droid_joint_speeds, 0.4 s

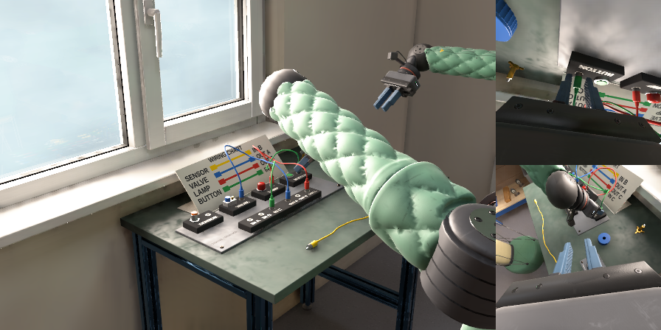R joints 108 65 -106 82 -35 74 -74, 837 -457 237, 7 76 -64, 100 -10 0, 24. L joints 105 -8 -122 67 -105 65 -81, 959 -235 50, 62 17 -77, -27 96 0, 24. Torso joints 468. Camera -236 844 666, 76 -55 -35, -59 -80 -2

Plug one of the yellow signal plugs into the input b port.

[0.00, 0.00, 0.00, 0.00, 0.00, 0.00, 0.00, 0.78, 0.02, 0.01, 0.01, 0.02, 0.01, 0.01, 0.01, 0.78, 0.000]
